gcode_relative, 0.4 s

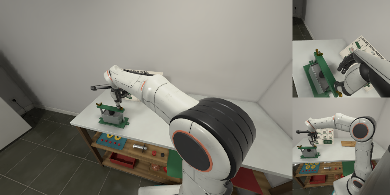R 594 322 169, -1 1 -100, 98 20 -1, 40, tips 23 34 177, 34 95 178, 9 95 178, -14 58 93, -31 56 84. Base. Camera 28 154 625, 81 -4 -59, -5 -100 0

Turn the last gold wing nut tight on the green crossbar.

G91 G1 X-1.4 Y-35.7 Z-0.5 A-0.3 B0.1 C-1.5 S33.8
M100 (thumb) -1.2 2.8 -0.6
M100 (little) 0.7 -1.1 0.4
